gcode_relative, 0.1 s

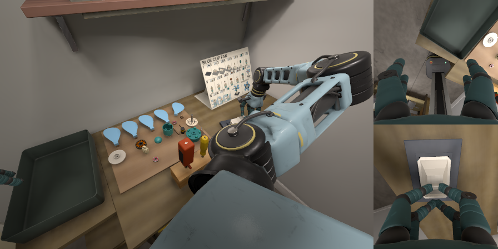R 81 -722 898, 4 -2 -100, 69 -72 4, 7, tips 18 -12 129, 19 11 130, -19 4 130, -19 -4 130. L 509 47 1081, 0 0 -100, 0 -100 0, 112, tips 19 66 131, 19 -66 131, -19 -66 131, -19 66 131. Base. Head -62 45. Camera 90 -75 1399, 33 -62 -71, -88 -47 0

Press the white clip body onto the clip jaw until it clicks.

T1 G91 G1 X0.1 Y-0.2 Z-2.3 A0.0 B0.0 C0.0 S0.0
